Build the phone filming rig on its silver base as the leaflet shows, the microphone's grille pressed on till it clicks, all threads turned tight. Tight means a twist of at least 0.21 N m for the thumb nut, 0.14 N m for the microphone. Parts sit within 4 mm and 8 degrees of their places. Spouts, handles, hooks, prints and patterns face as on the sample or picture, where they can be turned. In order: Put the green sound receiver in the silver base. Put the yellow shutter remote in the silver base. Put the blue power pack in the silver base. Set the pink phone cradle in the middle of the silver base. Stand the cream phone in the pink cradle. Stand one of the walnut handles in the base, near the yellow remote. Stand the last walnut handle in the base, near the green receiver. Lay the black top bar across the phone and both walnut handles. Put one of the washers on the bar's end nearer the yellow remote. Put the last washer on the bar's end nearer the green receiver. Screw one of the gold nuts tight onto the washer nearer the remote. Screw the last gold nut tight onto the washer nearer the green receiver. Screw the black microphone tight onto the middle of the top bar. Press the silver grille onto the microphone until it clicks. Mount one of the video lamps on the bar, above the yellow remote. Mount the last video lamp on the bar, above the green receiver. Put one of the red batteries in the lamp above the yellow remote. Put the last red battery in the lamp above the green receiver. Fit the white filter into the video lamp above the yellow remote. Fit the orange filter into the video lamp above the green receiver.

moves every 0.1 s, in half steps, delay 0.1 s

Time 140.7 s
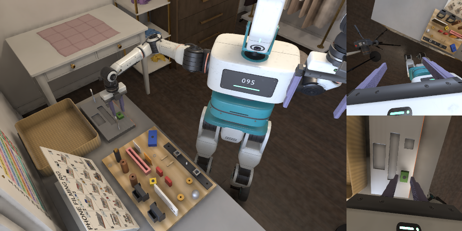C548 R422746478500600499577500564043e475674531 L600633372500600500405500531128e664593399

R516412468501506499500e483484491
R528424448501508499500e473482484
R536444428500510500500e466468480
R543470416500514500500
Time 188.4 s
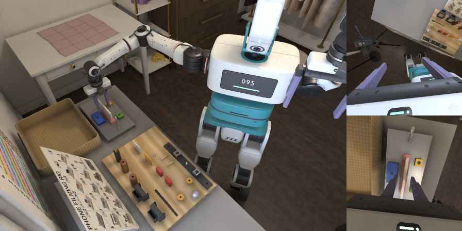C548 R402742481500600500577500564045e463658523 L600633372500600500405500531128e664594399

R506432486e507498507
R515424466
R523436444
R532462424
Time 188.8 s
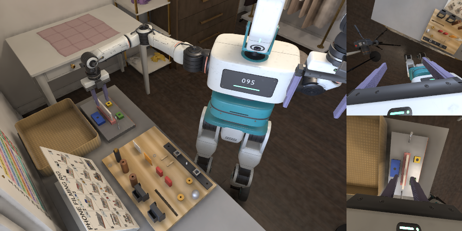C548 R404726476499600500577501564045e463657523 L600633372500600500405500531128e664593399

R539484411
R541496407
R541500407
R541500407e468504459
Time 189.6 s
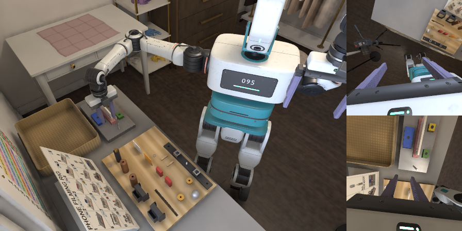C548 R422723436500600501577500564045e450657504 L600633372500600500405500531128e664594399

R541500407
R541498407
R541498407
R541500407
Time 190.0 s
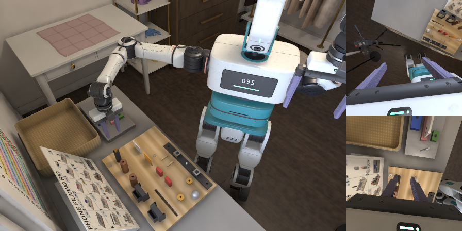C548 R431723416500600501577500564045e445657487 L600633372500600500405500531128e664594399

R539504411
R535512418
R528524434e495498441
R517540458
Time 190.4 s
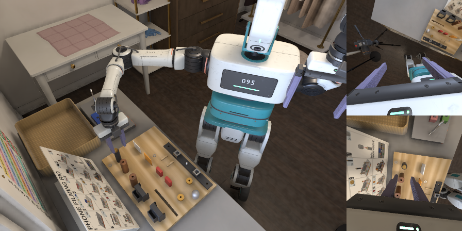C548 R440725397500600501577500564045e443657470 L600633372500600500405500531128e664593399

R509542477
R502540493
R500526497
R500510500
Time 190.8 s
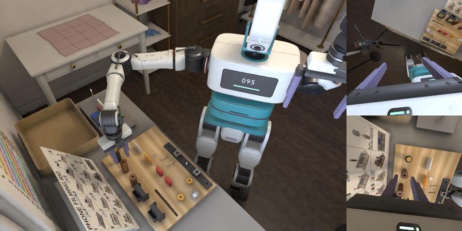C548 R441733393500600501577500564045e443659467 L600633372500600500405500531128e664593399

hold
hold
hold
hold
R501512501
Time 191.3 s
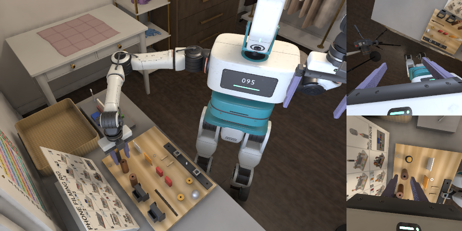C548 R441734393500600500577500564045e443659467 L600633372500600500405500531128e664593399

R501526501
R501530501
R500528500
R500528500
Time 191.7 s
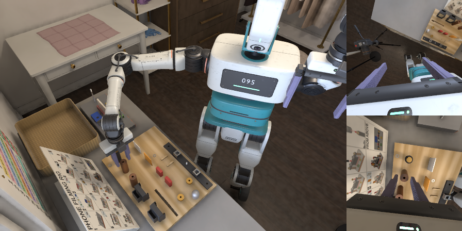C548 R442740393500600500577500564045e443660467 L600633372500600500405500531128e664593399

R500528500
R500526500
R500522500
R500512500
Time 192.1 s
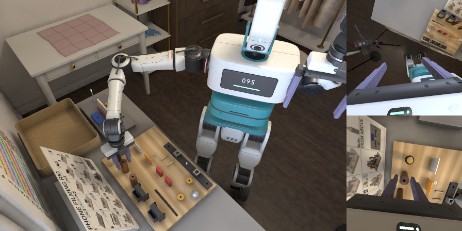C548 R442745393500600500577500564045e443662466 L600633372500600500405500531128e664593399

hold
hold
R500500500499500499483
hold
R500500500500500500500
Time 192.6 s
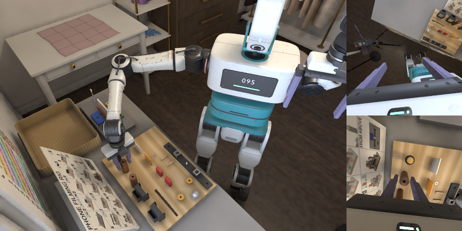C548 R442746393500600500577500564045e443662467 L600633372500600500405500531128e664593399

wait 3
R500500500500500500495
hold
hold
R500486500
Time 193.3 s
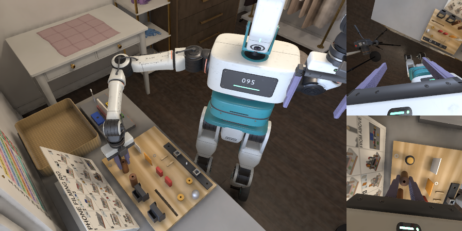C548 R442746393500600500577500564031e443662466 L600633372500600500405500531128e664593399

R500470500
R500448503
R497430506
R491414514
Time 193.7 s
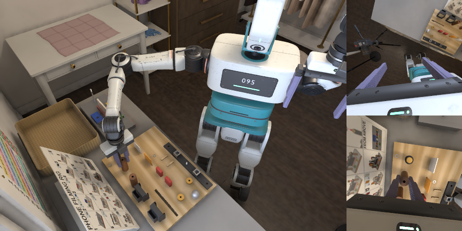C548 R442739393500600500576500564031e443660468 L600633372500600500405500531128e664593399

R487408527
R477414545
R468428562
R459450576
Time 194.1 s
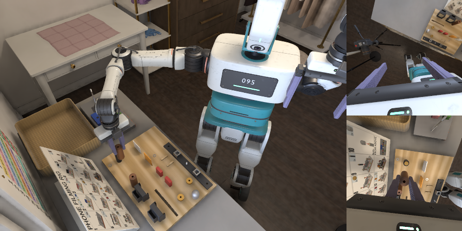C548 R437718401500600499576501564031e443656478 L600633372500600500405500531128e664593399

R455468586
R452480589
R452488591
R452494591
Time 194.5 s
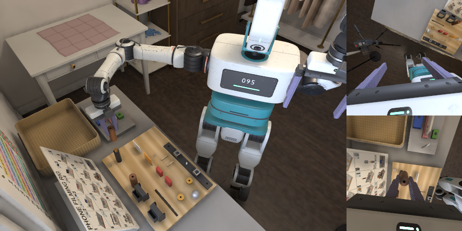C548 R427712419500600499576500564031e446656494 L600633372500600500405500531128e664593399

R451494593e520508561
R451494593e522514554 Le499502501
R452494591
R451492590
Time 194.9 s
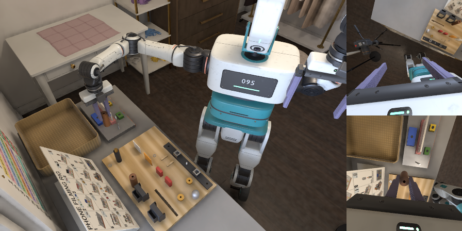C548 R416710440500600499576500564031e452658507 L600633372500600500405500531128e664593399

R451494593
R452494591
R452494591
R449492591e514504520
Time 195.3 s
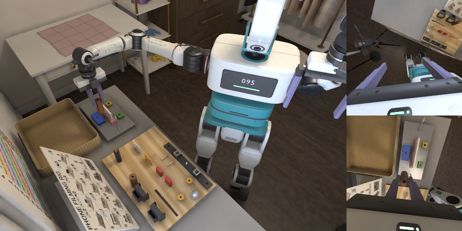C548 R406709460501600499576500564031e456658515 L600633372500600500405500531128e664593399

R451492593e511498517
R451492590e508488514
R452492591
R451494590
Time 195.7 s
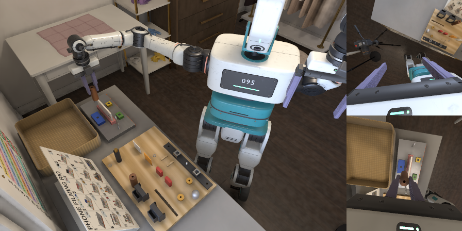C548 R395707480501600499577500564031e458656517 L600633372500600500405500531128e664593399

R451494590
R452500586
R457510579
R468526556
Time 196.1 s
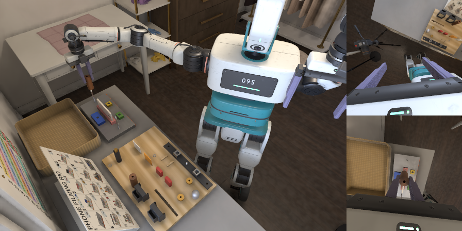C548 R384707500501600499577500564031e456654514 L600633372500600500405500531128e664593399

R480538534
R489540514
R496532504
R499518501
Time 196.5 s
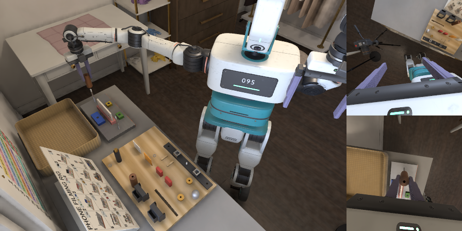C548 R380715507500600500576500564031e455655513 L600633372500600500405500531128e664593399

hold
hold
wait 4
R500502500
R500506500
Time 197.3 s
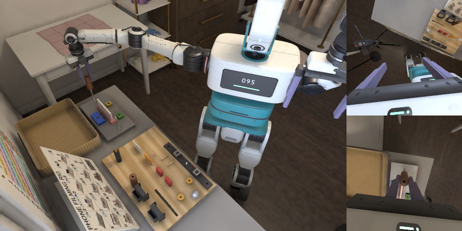C548 R380716507500600500577500564031e455655513 L600633372500600500405500531128e664593399

R500508500
R500510500
R500510500
R500510500e500508503
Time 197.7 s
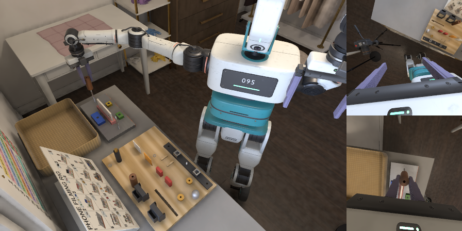C548 R380718507500600500577500564031e455656513 L600633372500600500405500531128e664593399

R500510500e500508503
R500512500e500504500
R500512500e501502499
R500510500e501502499
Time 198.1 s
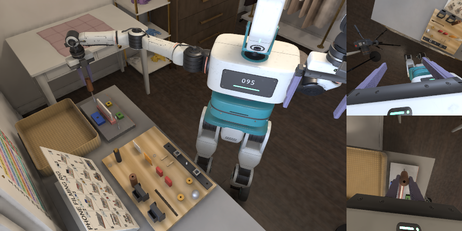C548 R380721507500600500577500564031e455657513 L600633372500600500405500531128e664594399

R500510500e503504500
R500510500
R500510500
R500510500
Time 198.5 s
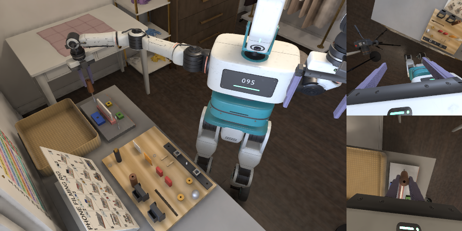C548 R380723507500600500576500564031e455658513 L600633372500600500405500531128e664593399

R500508500
R500508500
hold
hold
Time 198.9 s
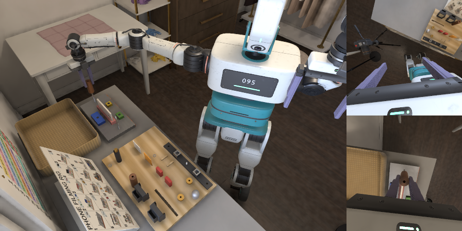C548 R380723507500600500577500564031e455658513 L600633372500600500405500531128e664593399

R500498500
R500492500
R500490500
R500496500
R500508500
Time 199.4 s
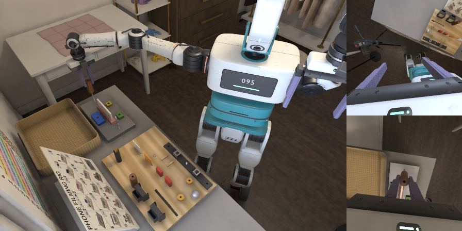C548 R380722507500600500577500564031e455657513 L600633372500600500405500531128e664593399

R500516500
R500512500
hold
hold
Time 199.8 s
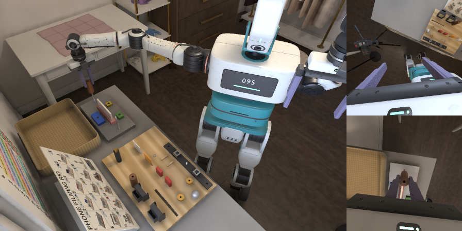C548 R380723507500600500577500564031e455657513 L600633372500600500405500531128e664593399

R500498500
R500492500
R500490500
R503496500
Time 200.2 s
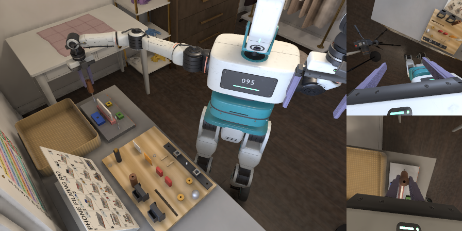C548 R380723507500600500577500564031e455657513 L599633372500600500405500531128e664593399

R503508500
R501516499
R501512499
hold
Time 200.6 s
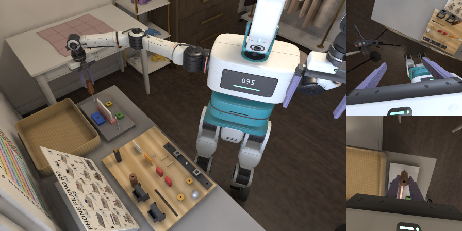C548 R380725507500600500577500564031e456657514 L599633372500600500405500531128e664593399

hold
R501514499
R501530499
R501540499
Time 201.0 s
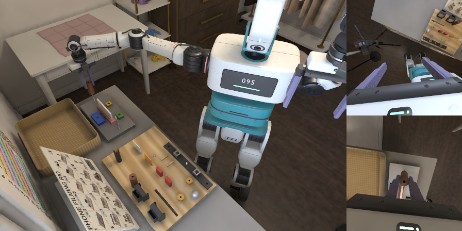C548 R380727507500600500577500564031e456658514 L600633372500600500405500531128e664593399

R501544499
R501546499e496516493
R501546499e500518494
R501546499
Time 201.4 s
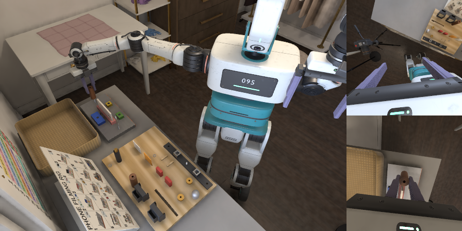C548 R380738507500600500577500564031e455661512 L599633372500600500405500531128e664593399

R501542499
R501530499
R501518499
R501508499
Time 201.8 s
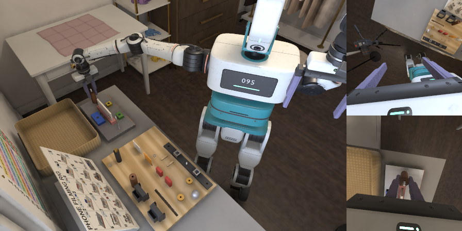C548 R380745507500600500577500564031e454662511 L599633372500600500405500531128e664593399

hold
hold
R500500500
hold
hold
hold
R500500500500500500514
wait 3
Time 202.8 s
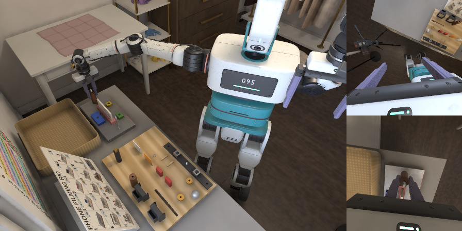C548 R380745507500600500577500564031e454663510 L600633372500600500405500531128e664593399

hold
hold
R500494500
R501480499
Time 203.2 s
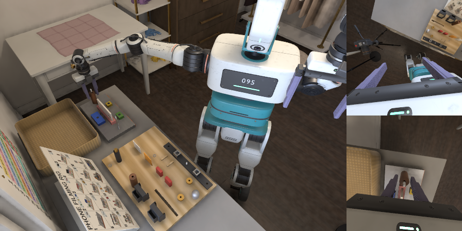C548 R380745507500600500577500564045e454662511 L600633372500600500405500531128e664593399

R501462499
R503444497
R510434485
R525438459
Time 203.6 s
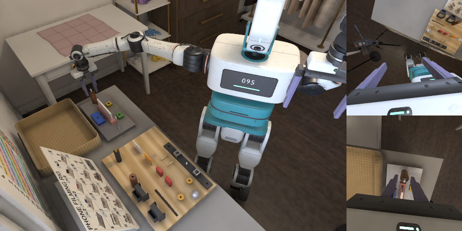C548 R381735506500600500577500564045e456659514 L600633372500600500405500531128e664593399

R538452435e519494529
R546474416e515504521
R549492407
R552498407
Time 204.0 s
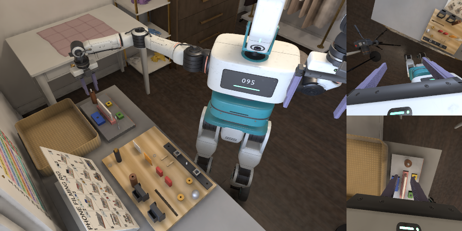C548 R389726491499600500577500564045e460659519 L600633372500600500405500531128e664593399

R552498407
R552498407
R552498407e489502486
R552498407e485506479
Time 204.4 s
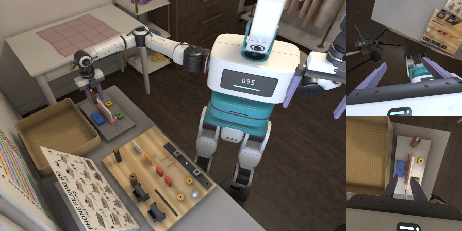C548 R401726471499600500577500564045e459658518 L600633372500600500405500531128e664593399

R549498407
R549496407
R551498409
R552498407
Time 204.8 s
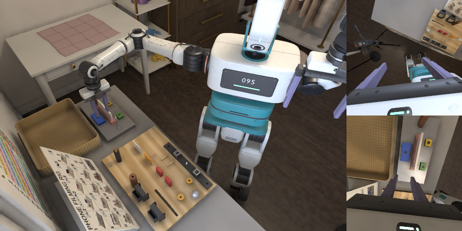C548 R412725450500600500577500564045e454658511 L600633372500600500405500531128e664593399

R552498407
R551496409
R549496407
R549496407
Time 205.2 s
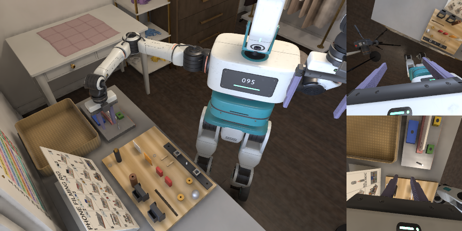C548 R424724430500600500577500564045e448656499 L600633372500600500405500531128e664593399

R551498409
R551498409
R551496409
R551496409
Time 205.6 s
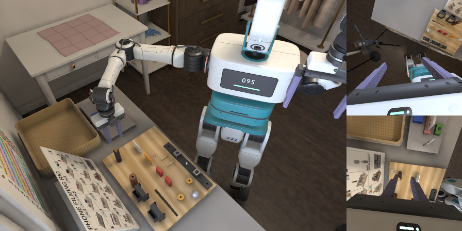C548 R435724410500600500577500564045e444656482 L600633372500600500405500531128e664593399

R551496409
R551496409e500492411 Le500502500
R549500410e505488411
R546504413e510496415
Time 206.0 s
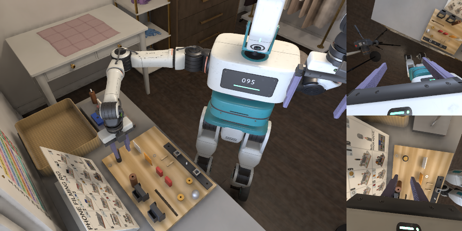C548 R446723389500600500577500564045e443655462 L600633372500600500405500531128e664593399

R539518426
R526536449
R514544472
R506542489
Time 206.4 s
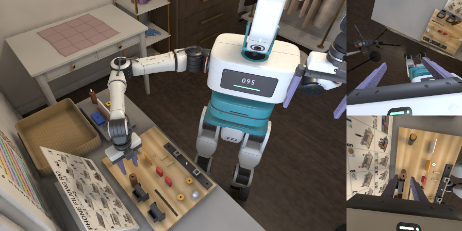C548 R454729376500600501577499564045e446657449 L600633372500600500405500531128e664593399

R501530499
R500514500
hold
hold
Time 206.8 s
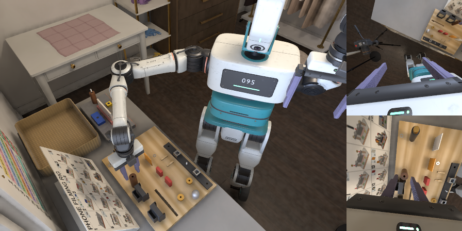C548 R454734375500600500577500564045e446658449 L600633372500600500405500531128e664593399

hold
hold
R500512500
R500526500
R500530500
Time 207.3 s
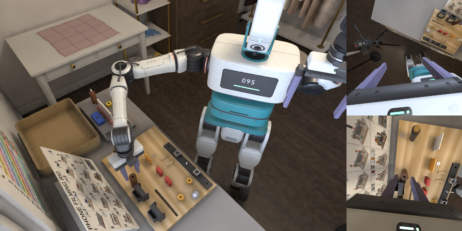C548 R454737375500600500577500564045e446659449 L600633372500600500405500531128e664593399

R500528500
R501528501
R501526501
R500526500
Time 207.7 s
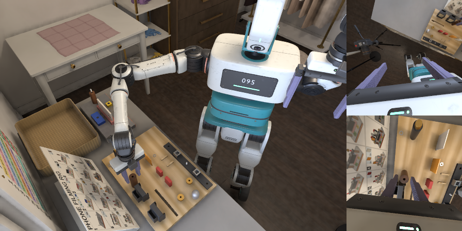C548 R454743375500600500577500564045e446661448 L600633372500600500405500531128e664593399

R500522500
R500512500
R500504500
hold
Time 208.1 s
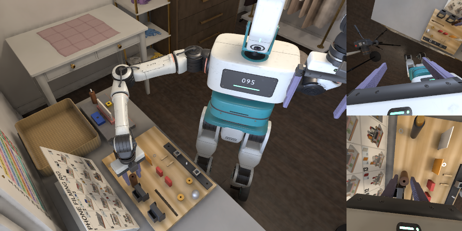C548 R455746375500600500577500564045e447662448 L600633372500600500405500531128e664593399

hold
R500500500500500500483
hold
hold
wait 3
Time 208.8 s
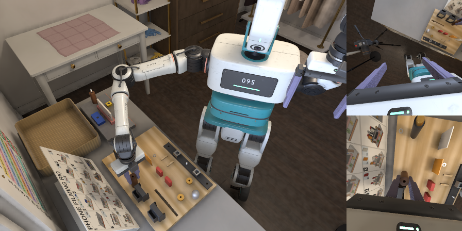C548 R455746375500600500577500564029e447662448 L600633372500600500405500531128e664593399

hold
hold
R500500500500500500516
hold
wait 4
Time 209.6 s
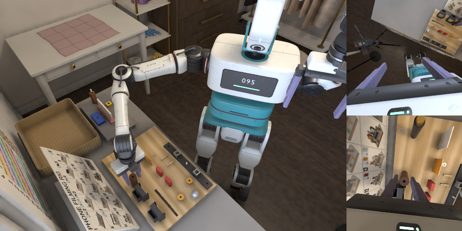C548 R455746375500600500577500564045e447662448 L600633372500600500405500531128e664593399

R500492500
R500480500
R499464499
R499450501
